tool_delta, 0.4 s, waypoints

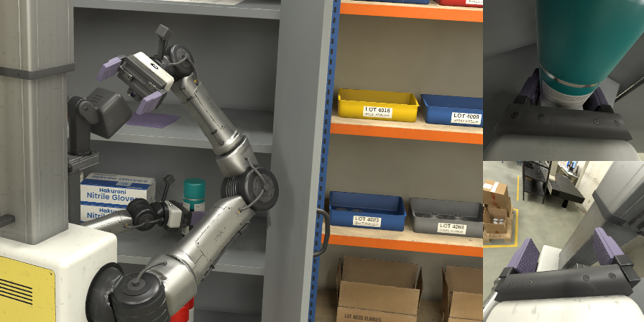R -212 315 1542, -45 14 -88, -79 -53 32, 94. L -94 816 2221, 86 12 49, 50 0 -87, 66. Base. Camera 917, 1 28 96, 100 -5 0

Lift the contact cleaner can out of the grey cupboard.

R475555428478487523500 L525540472487500502490 B500500500
